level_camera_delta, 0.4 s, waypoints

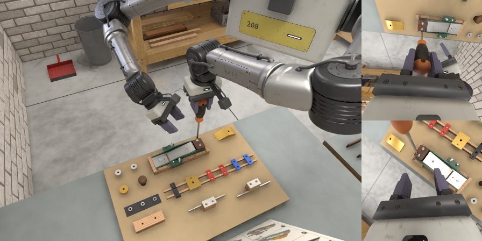R -17 670 558, 63 74 -23, -35 1 -94, 52. L 62 557 537, 0 100 0, -94 0 -34, 31. Base. Camera 808, 0 76 65, 100 0 0

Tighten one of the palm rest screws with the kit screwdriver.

R500500500500500500500 L500503499500396500469 B500500500
